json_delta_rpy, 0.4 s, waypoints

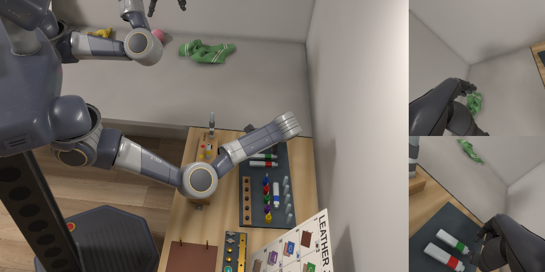R 671 -188 65, 6 -3 -100, 46 89 0, 10, tips 15 29 124, 15 64 125, 7 43 74, -10 40 66, -21 39 60. L 477 263 382, 0 0 -100, -100 0 0, 96, tips 15 12 123, 21 -106 124, 4 -106 125, -13 -107 122, -28 -104 102. Base. Camera 97 -908 1041, 28 63 -72, 91 -40 0

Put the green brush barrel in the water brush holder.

{"right": {"position": {"x": 1.9, "y": 3.5, "z": -41.9}, "rotation": {"roll": 0.0, "pitch": -0.1, "yaw": 2.7}, "index": {"index_x": -0.2, "index_y": 0.3, "index_z": 0.1}, "middle": {"middle_x": -0.1, "middle_y": 0.0, "middle_z": -0.4}, "ring": {"ring_x": 0.0, "ring_y": 0.1, "ring_z": -0.3}, "little": {"little_x": 0.3, "little_y": 0.1, "little_z": -0.3}}, "left": {"position": {"x": 0.1, "y": -0.1, "z": 0.0}, "rotation": {"roll": 0.0, "pitch": 0.1, "yaw": 0.0}}, "base": {"forward": 0.1, "left": 0.0, "turn_left": 0.0}}
